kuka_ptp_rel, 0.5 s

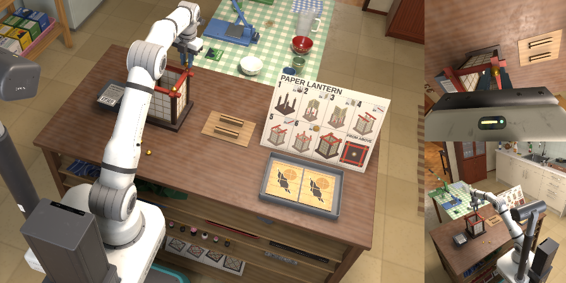R joints -2 42 64 0 74 -167, 722 23 240, 0 0 -100, -19 -98 0, 20. Torso joints 490. Base. Camera -476 -407 1282, 63 16 -76, 31 -95 6

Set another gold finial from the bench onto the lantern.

PTP_REL {A1 0.18, A2 0.15, A3 2.01, A4 0.01, A5 -2.17, A6 -0.18}
GRIP(0.5)
